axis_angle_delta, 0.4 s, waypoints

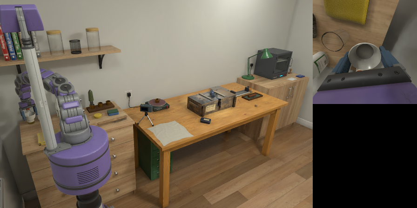R 651 232 257, 0 -1 -100, -39 92 -1, 83. Base. Camera -1182 169 1089, 78 -45 -43, -50 -87 0

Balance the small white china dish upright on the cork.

position: 0.0 -0.4 0.2; rotation: 0.98 -0.18 0.08 0.7; gripper: 7.3
base: -4.0 -4.2 -3.3
